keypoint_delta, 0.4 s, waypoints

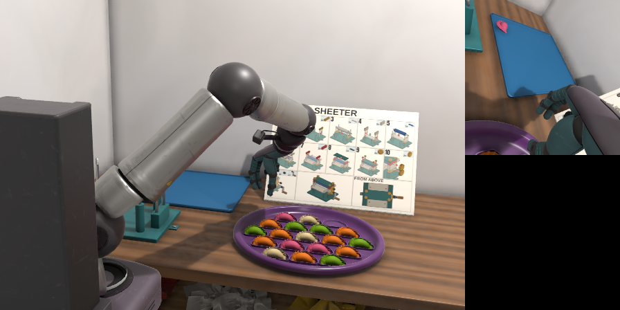R 98 465 1292, 1 100 0, -54 0 84, 41, tips 15 19 125, 24 74 126, 6 74 126, -10 40 66, -22 39 59. Base. Camera 547, 1 28 96, 100 -3 0

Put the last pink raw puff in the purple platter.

R411500526525500524471499476t500500500i500500500m500500500r500500500l500500499 B500500500
